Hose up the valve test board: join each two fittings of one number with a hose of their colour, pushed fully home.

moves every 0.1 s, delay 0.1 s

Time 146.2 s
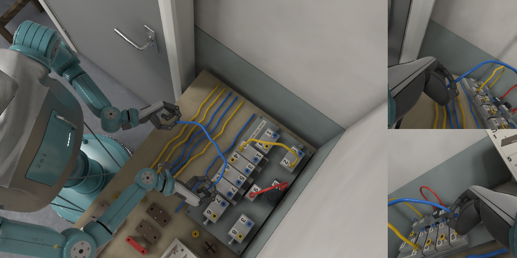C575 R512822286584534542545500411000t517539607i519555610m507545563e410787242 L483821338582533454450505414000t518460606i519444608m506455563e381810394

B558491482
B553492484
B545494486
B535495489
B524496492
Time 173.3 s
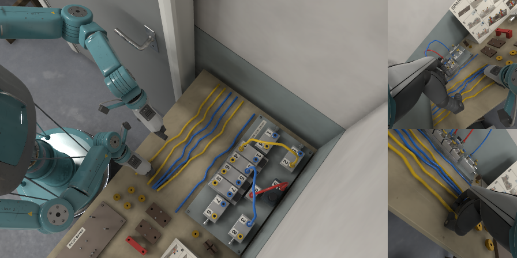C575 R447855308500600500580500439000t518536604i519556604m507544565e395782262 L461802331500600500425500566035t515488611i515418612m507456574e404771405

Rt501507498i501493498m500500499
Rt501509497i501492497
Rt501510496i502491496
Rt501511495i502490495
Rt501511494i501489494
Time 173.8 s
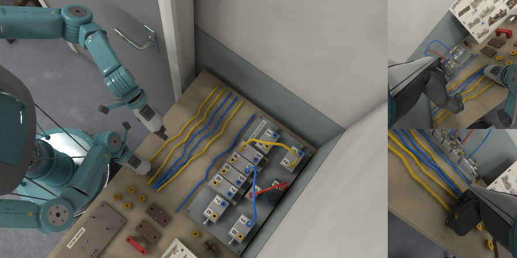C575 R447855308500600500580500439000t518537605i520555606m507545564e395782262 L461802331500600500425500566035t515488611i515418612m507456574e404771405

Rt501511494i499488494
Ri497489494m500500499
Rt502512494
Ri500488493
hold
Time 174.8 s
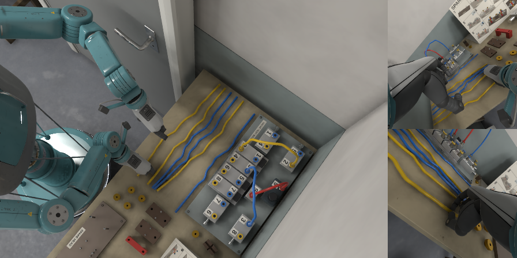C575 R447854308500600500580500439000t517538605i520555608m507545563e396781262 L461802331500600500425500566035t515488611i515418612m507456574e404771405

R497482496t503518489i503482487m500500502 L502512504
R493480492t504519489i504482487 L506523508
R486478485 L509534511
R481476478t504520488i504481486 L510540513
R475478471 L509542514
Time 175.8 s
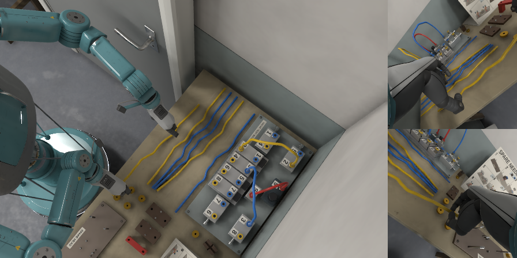C575 R428836287501600500580500440000t516539606i519555608m507545565e391773233 L468831340500600500425499566035t515488611i515418612m507456574e398781406

R468498466t505523484i506477482e477493466 L506524508
R472499469 L505520506
R477500474t505524482i506476480 L504516505
R482499480 L503511504
R490500489t505525481i506475479 L501506503
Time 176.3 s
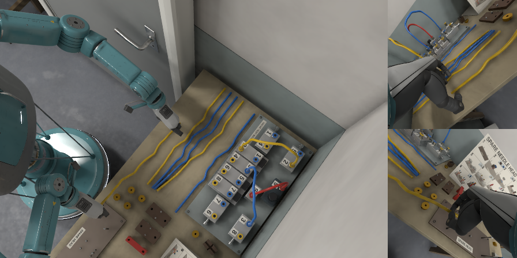C575 R413834270500600500580500439000t516539606i519555609m507545565e379770215 L471843344500600500425500566035t515488611i515418612m507456574e397783403

hold
R500500500t506526480i507475478m500500499
hold
Rt506527479i507474477 L500500500
hold
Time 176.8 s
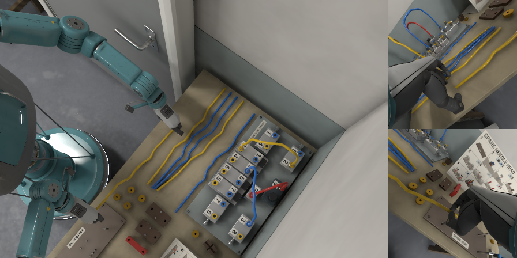C575 R410834267500600500580500439000t516539606i519554609m507545564e377769213 L471844345500600500425500566035t515488611i515418612m507456574e397783403

Rt506528478i507473476
hold
Rt506528476i507472474m500500499
hold
hold
hold
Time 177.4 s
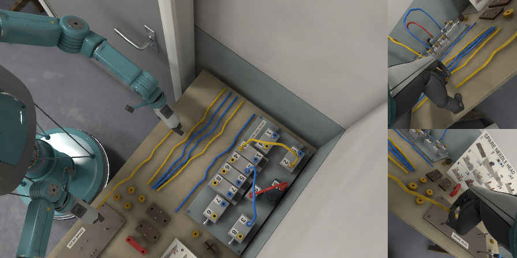C575 R410834267500600500580500439000t516540606i519555609m507545563e377769213 L471844345500600500425500566035t515488611i515418612m507456574e397783403

hold
L493504496
L486509492500501500500
L486513492500502500500
L490514495t500498497i500502497
L495515497500501500500t500496499i500504499
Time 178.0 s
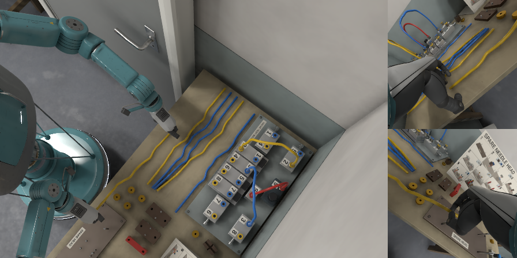C575 R410834267500600500580500439000t516540606i519555609m507545563e377769213 L467847342500600500426500567035t515488611i515418612m507456574e395786403

L498513499t500498497i500502497
L500509499t500499501i500501500
L500506500t500497500i500504499m500500498
L501504499t501496498i501503498m499500500
L502503498t501495497i501503498m500500501
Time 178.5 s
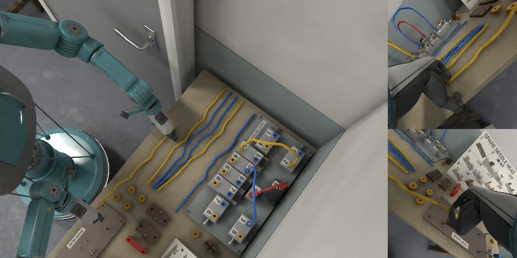C575 R410834267500600500580500439000t516540606i519555609m507545563e377769213 L466853341500600500426500567030t515485609i516422610m507456574e394788401

L504501497t501498497
L504501497t501497499i501505500
L504502496t500497500
L504502496t500494500i500505500
L505502496t501492500i500505500
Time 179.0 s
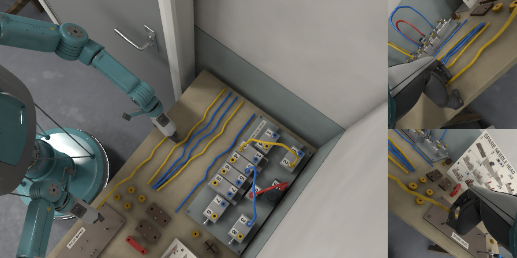C575 R410834267500600500580500439000t516540606i519555609m507545563e377769213 L467854340500600500426500567022t517479606i517429608m506456575e395787398

L505502496t501492500i500505500
L504502496t501493500i500504501
L503503497i501504501
Lt500502499i500503499m500500499
Lt500498498i501507498m500500497
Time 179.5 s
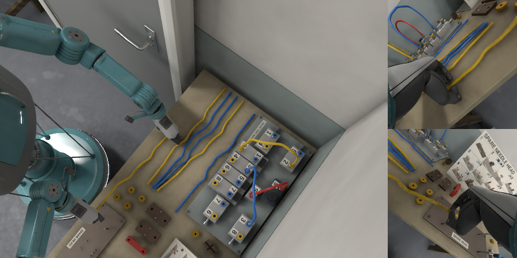C575 R410834267500600500580500439000t516540606i519555609m507545563e377769213 L470855338500600500426500567007t517469606i518437607m507456575e396786394

Lt501493496i502510495
Li502509497m500500497
Lt501493498i501507498m500500497
Lt501494498i501506499m500500497
L500501500t501493498i501506498m500500497
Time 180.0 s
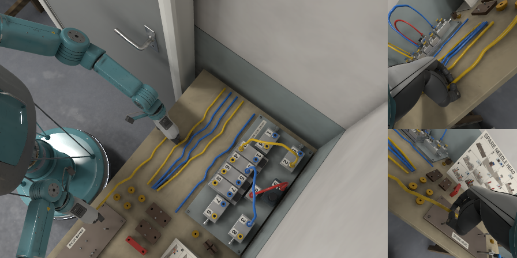C575 R410834267500600500580500439000t516540606i519555609m507545563e377769213 L470855338500600500426500567000t518465604i520445604m507456570e396786394

Lt501492497i501507497m500500497
Lt501492497i501508497m500500497
Lm500500497
Lt501491496m500500497
Li500509496
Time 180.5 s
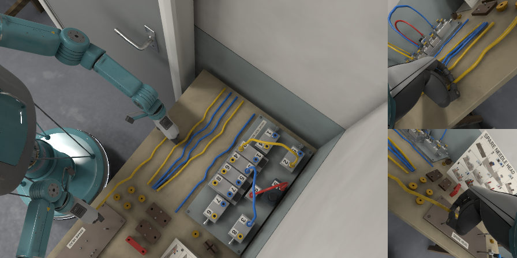C575 R410834267500600500580500439000t516540606i519555609m507545563e377769213 L470855338500600500426500567000t518464605i521446606m507456565e396786394

Lt501488494i501511494m500499498
L500501501t503479487i503519487m500499500
L500498501t504473480i506524480m500499500
L500492501t504472480
L500486500t504472479i506525479m500500499
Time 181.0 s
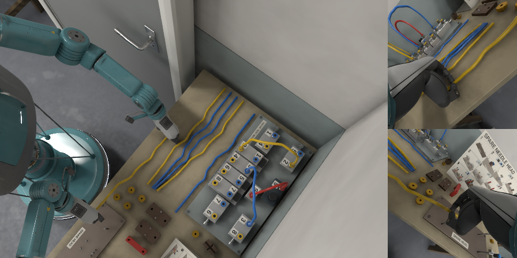C575 R410834267500600500580500439000t516540606i519555609m507545563e377769213 L470855338500600500426500567000t518464606i519447607m507455564e396786394

R502496502502497501500 L501481499499496500500t505471478
R504492504504493503500 L502479499499492500500t505471477i507526477
R505491504505489504500 L503482500499488500500i507527476
R505494505507485505500 L504486499499484500500
R506495506508483505500 L504488499499481500500
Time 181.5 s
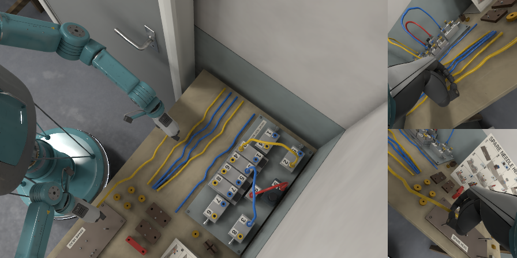C575 R411832269496600504585506447000t516540606i519555609m507545563e376766210 L470846338500600499420501559000t517462607i519446608m507455563e396785398

R507495507508482505500 L504488499498481501500
R508495509508482504500 L505489499497481502500t505471475
R509495511508483503500e497487493 L507489499497481502500e503498492
R510495512508483502500e499488496 L507488499497481503500e505496491
R510496513508483501500 L508487499496481504500
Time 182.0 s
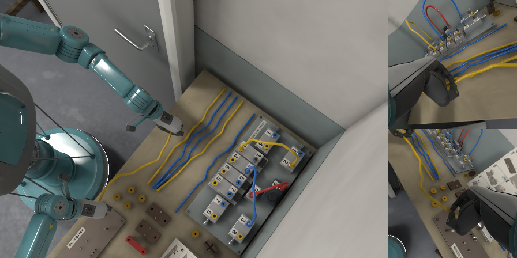C575 R414829274485598515596518478000t516540606i519555609m507545563e372759205 L473840337499600495404500528000t517462607i519446608m507455563e396786396

R511496514508485499500 L509487499495481505500
R512495516509486498500 L510486499494482505500
R513494518509487496500 L510485499493483506500
R514494520509489495500 L511485499491484506500
R516494523510492493500 L513484499489485506500
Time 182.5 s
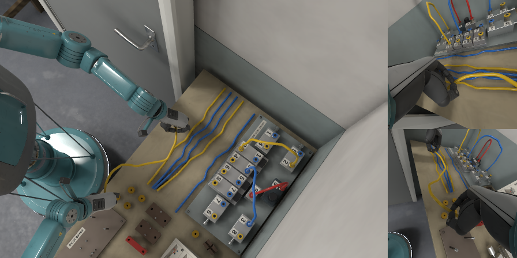C575 R420826282482595525598517508000t516540606i519555609m507545563e373757205 L478832336493598484400492496000t517462607i519446608m507455563e399783389

R517494525511494492500 L514483499487486505500
R518493527512498491500 L515481500486488504500
R519493528513502490500 L515481499484490503500
R520494528513506490500 L516481499483492501500
R519494528514510490500e501527513 L516481500482494499500
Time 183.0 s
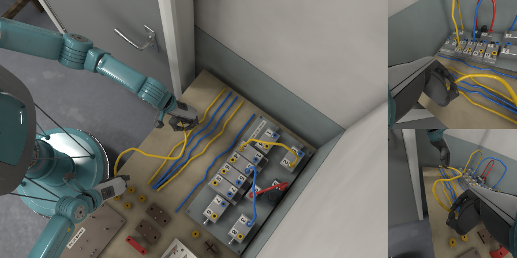C575 R430823296493590542598499517000t516540606i519555609m507545563e376762209 L485823335491590458405479476000t517462607i519446608m507455563e402778386

R518494526514512491500 L514483500483496497500
R516494525514513493500 L512485500484497496500
R516495523514513494500 L512485498486498495500
R515496522514514495500 L512485498486499494500
R514496521513514495500 L511485498487499493500
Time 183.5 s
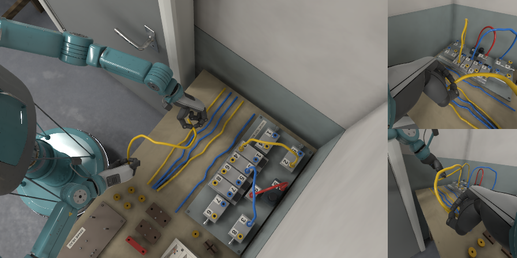C575 R441819311516576562599484495000t516540606i519555609m507545563e375778217 L493813333498574433406476476000t517462607i519446608m507455563e403778388

R514496521513515496500 L510486499488499493500
R514495521514515497500 L510486499488499492500
R513495521514514498500e495526533 L510486499488499491500
R513496521514514498500e496523535 L510486498489499491500
R514495521514514499500 L510486498489499491500
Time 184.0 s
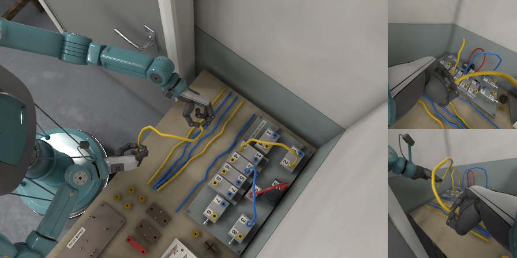C575 R449816322538558572592483465000t516540606i519555609m507545563e372794233 L499805332508556418404484479000t517462607i519446609m507455563e401780389

R513496521514514500500 L510486498490498490500
R513495521514514500500 L510485498490498490500
R514495522514514500500 L510485498491499490500
R513494520513513500500 L510485498492499491500
R508496513508508500500 L507491499495499494500
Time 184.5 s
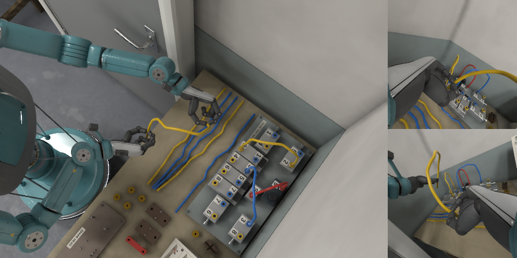C575 R457813333557539573580495440000t516540606i519555609m507545563e369804254 L504796331519538409402497479000t517462607i519446609m507455563e401780386

L502496499
R501500500500501500500 L500499499
hold
hold
hold
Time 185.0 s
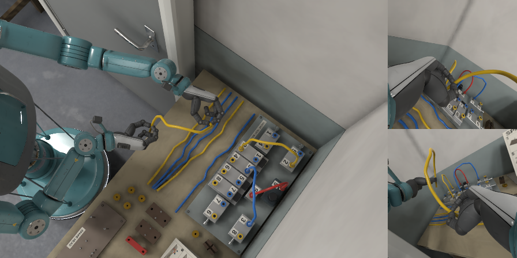C575 R459812336562534571575500434000t516540606i519555609m507545563e369805261 L506793330521533408402501478000t517462607i519446609m507455563e402779385

hold
hold
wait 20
B502500500
B508498500
B518494501
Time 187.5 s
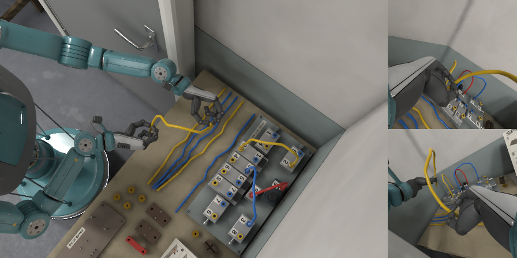C575 R460811336562534571575500434000t516540606i519555609m507545563e369805261 L506793330521533408402501478000t517462607i519446609m507455563e402779385

B530491502
B540488502
B548485502
B555483503
B559482503
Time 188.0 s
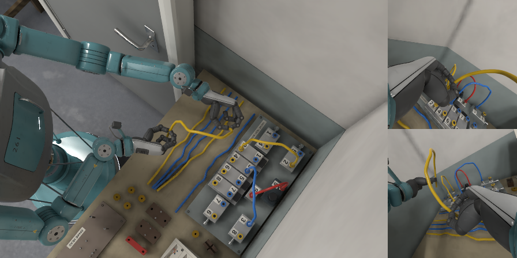C575 R477812331562534571575500434000t516540606i519555609m507545563e387805256 L524793325522533408403501477000t517462607i519446609m507455563e419779379

B561482503
B561482503
R499500500 B559482503
B554484503
B547486503
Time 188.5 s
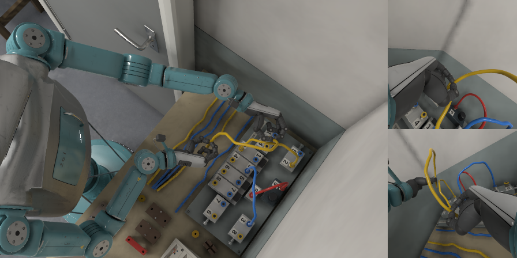C575 R510812322561534572576500435000t516540606i519555609m507545563e421805245 L557793316523533408403501476000t517462607i519446609m507455563e451779369

B539488502
B530491502
B519494501
B508497500
hold
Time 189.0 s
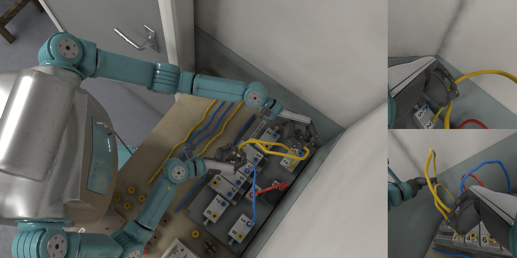C575 R530812316560534572577500436000t516540606i519555609m507545563e441805239 L577794311523533409403501476000t517462607i519446609m507455563e471779363

hold
hold
hold
hold
hold
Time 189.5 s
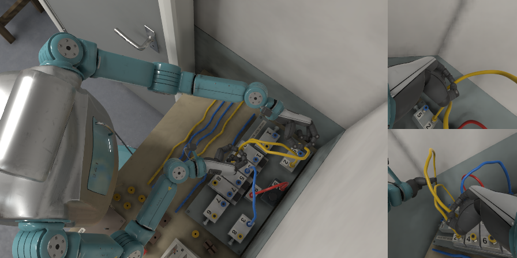C575 R529812316560534572577500436000t516540606i519555609m507545563e441805239 L576793311523533409403501476000t517462607i519446609m507455563e471779363

hold
hold
hold
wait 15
R500504500 L496510506
R499508500 L490521513
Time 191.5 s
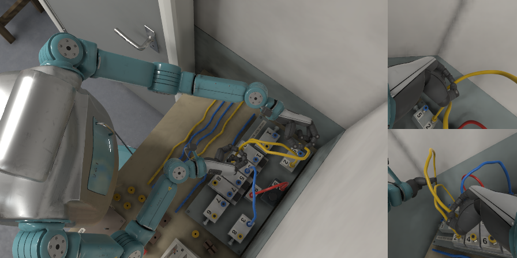C575 R530812316561534572577500436000t516540606i519555609m507545563e441805239 L576794311523533409403501476000t517462607i519446609m507455563e471779363

R499512500501500500500 L484532517499499500500
R499513501501500499500 L479537516
R500515501501500499500 L473541511498499500500
R501516501501500499500 L471541507
R501516500 L473538502498499501500
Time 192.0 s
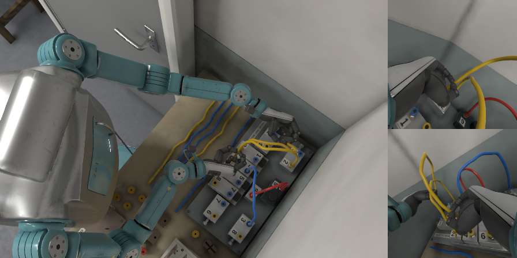C575 R529819316561532573577500436000t516540606i519555609m507545563e438806240 L566812318525531408403501474000t517462607i519446609m507455563e461791368

R501516500501500500500 L478533498
R501516500e499501503 L486527496
R500515500e500500502 L492521497
R500510500 L497512498
hold
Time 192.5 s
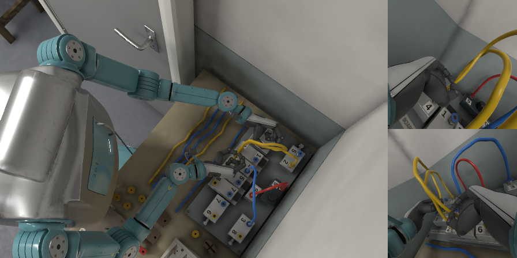C575 R530826317561531573577500436000t516540606i519555609m507545563e437807242 L557826318525530408404500473000t517462607i519446609m507455563e452799366

L500500500
hold
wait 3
L499500501
hold
hold
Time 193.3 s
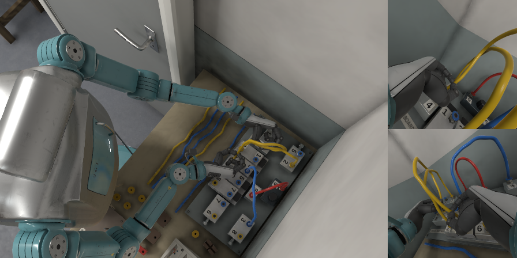C575 R530827316561531573577500436000t516540606i519555609m507545563e437807242 L557827318525530408404500473000t517462607i519446609m507455563e452799366

hold
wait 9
R500503501 L501502501
R499506501 L502505501
R499507501 L502506501
R500506500 L501506501
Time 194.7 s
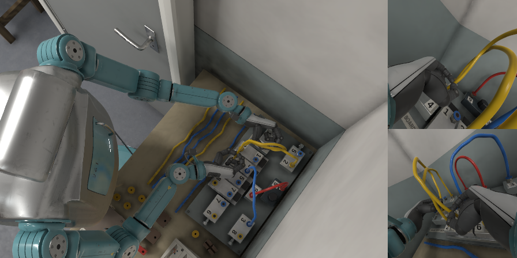C575 R530829317561531573577500436000t516540606i519555609m507545563e437807242 L558828318525530408404500474000t517462607i519446609m507455563e453799365

R500504500 L500505500
R500503501 L500504499
R501503501 L501503498
R502503501 L501503498
R502502501 L500502499
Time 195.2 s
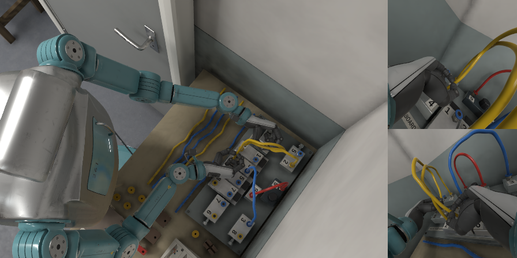C575 R530830317561531573577500436000t517540606i519555609m507545563e436807243 L558830318525530408404500474000t517462607i519446609m507455563e454798364

hold
hold
R499501498501500499500t506527478i507473476m500501500 L499501502t505472477i507527476
R497501496t505524482i506475480 L498501505499500499500t504475481i506525480
R495500494t504521485i505478483m500501499 L497500508498500499500t504478484i505522483m500499499
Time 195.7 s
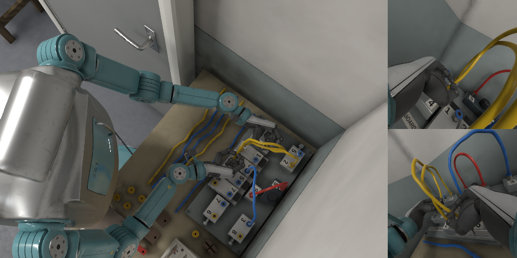C575 R529830317561530573577500436000t517540606i519555609m507545563e436808243 L558830318525530408404500474000t517462607i519446609m507455563e454798364

R493500492501500499500t503518488i504481486 L497500510497500500500t503481487i504519486
R492501490t503516490i504483488 L496500512497500500500t503483489i504517488
R492501489501501499500t503515491i503484489 L496501512497500499500t502484490i503516489
R495502491t503514492i503485490m500499501 L497502509t502485491i503515490m500500501
R497503495500500500500i503486490 L498502505
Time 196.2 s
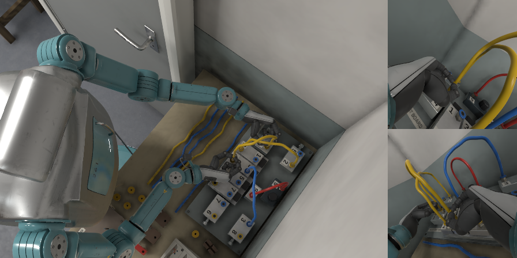C575 R526829314562527574577500436000t517538607i519554610m507546562e433809240 L556829322525525406403500474000t517463608i519447609m507454562e452799365

Rt502514492 Li503514491
R499502498t502514492i503486491 Lt502486492
hold
Rt502513492i503487491 Li503513491
Rt502515491i503486490 Lt502485491i503514490
R499504499t503523484i505478483m500500501 L500504502t503476484i505522483m500501501
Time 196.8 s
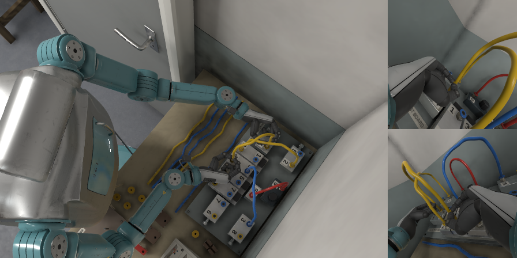C575 R526830313562527574577500436000t517538608i518555610m507545563e433809239 L556829323525524406403500474000t517464608i519447609m507454563e452799366

R499506499t505530474i507472473 L500506502t505469474i507528473
R499508498t505531474 L499508502
R499509498i507472472 L499509502
Rm500500499 L499509502t505469474i507528472m500500499
R500506498i507471472
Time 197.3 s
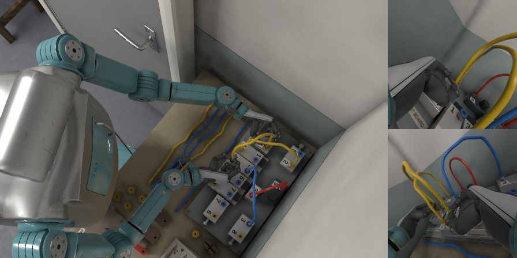C575 R526831313562527574577500436000t518538608i519555610m507545564e432809239 L556829323526524406403501474000t518463608i519446610m507455564e453799365

Re502499497
hold
hold
R500503499 L500503501
R500501500i507471473 L500501500
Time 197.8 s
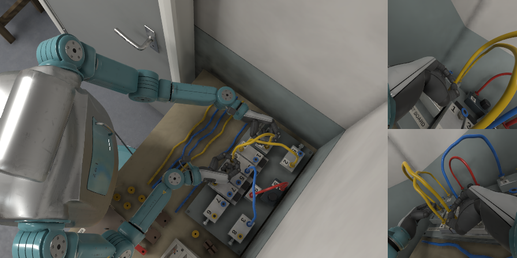C575 R526831313562526574577500436000t518539608i519555610m507545563e433809239 L556830323525524406403501474000t518463608i519446610m507455563e453799365

R500501500t504523482i505478480m500500503 L500500500t503476482i505522481m500500503
Rt501507493i501493492m500499506 Lt501491494i501506493m500502507
Rt500495499i499505497m499499511 Lt500504500i499494498m499500508
Rt500493500i499507498 Lt500506500i499492498m499501508
Rt500493501i499507499 Lt500507500i499492499m500500505
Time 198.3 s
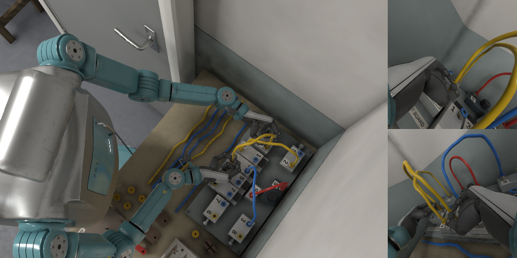C575 R526831313562527574577500436000t517538606i518556608m507543569e433809239 L556830323525525407403500474000t518463607i519444608m507457569e452799365

Ri499504500 Lt500504499i499496500
Rt500499500 Lt500500499i500499500m500500502
R501499500i500499501
R503495502 L501497496499500500500
R505492503i500499500 L502494493
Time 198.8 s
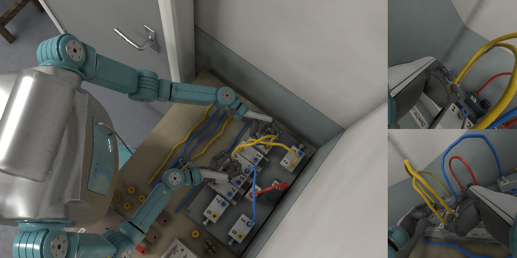C575 R526831313562528574577500436006t517532607i518562608m506544574e433809239 L556830323525525407404500474005t518468606i518438607m506457574e452799365

R504494502 L501495494
R502498501
hold
Rt500503500i500497500 Lt500497500i500502500
Rt500505500i500495500 Lt500495500i500505500
hold
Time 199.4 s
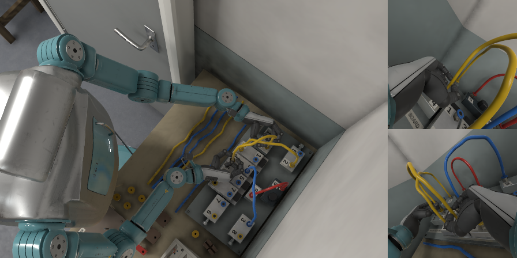C575 R528829314562528574577500436005t517532607i518561608m506544574e434808240 L557829321525524406403500474005t518467606i518438608m506457575e452799364

Ri500495500 Li500505500
Ri500495500 Li501505500
Rt500502500i500495500 Li501505500
Rt500498499i500499499 Lt500503500i501505500
Rt501509494i502490494m500500499 Li501506499
